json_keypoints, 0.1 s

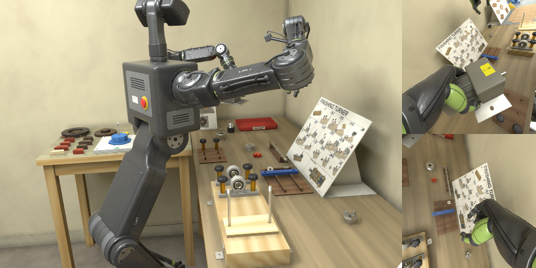R 387 -300 1169, -33 -10 -94, 90 27 -34, 26, tips 15 18 124, 15 75 126, 7 44 74, -10 40 66, -22 39 60. L 461 120 1100, -27 -10 -96, -37 93 0, 62, tips 17 -9 125, 19 -88 125, 3 -84 125, -13 -82 122, -28 -105 102. Base. Camera -549 -1145 1407, 52 80 -29, 83 -55 -5
{"right": {"points": [425.8, -287.7, 1282.2, 365.8, -306.2, 1177.4, 407.3, -293.7, 1161.6], "thumb": [15.0, 18.4, 124.2], "index": [14.8, 75.4, 125.8], "middle": [6.6, 43.9, 73.9], "ring": [-9.8, 40.0, 65.8], "little": [-21.5, 38.8, 59.6]}, "left": {"points": [493.6, 132.2, 1215.0, 445.7, 157.7, 1100.3, 476.0, 81.6, 1100.0], "thumb": [17.4, -9.0, 124.5], "index": [19.3, -87.6, 125.4], "middle": [3.4, -84.3, 125.4], "ring": [-12.9, -82.5, 121.9], "little": [-28.0, -104.7, 102.0]}, "base": [0.0, 0.0, 0.000]}

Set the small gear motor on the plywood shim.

{"right": {"points": [424.9, -287.9, 1281.8, 364.9, -306.4, 1176.9, 406.5, -293.8, 1161.1], "thumb": [15.2, 18.5, 124.2], "index": [14.8, 75.2, 125.8], "middle": [6.6, 43.8, 73.5], "ring": [-9.8, 40.0, 65.5], "little": [-21.4, 38.8, 59.6]}, "left": {"points": [475.6, 119.2, 1228.2, 433.3, 144.0, 1113.7, 447.6, 79.0, 1113.7], "thumb": [19.1, -54.1, 112.5], "index": [20.3, -63.5, 123.3], "middle": [4.3, -73.1, 123.2], "ring": [-12.6, -77.8, 120.7], "little": [-28.2, -102.1, 103.7]}, "base": [0.1, 0.1, 0.000]}
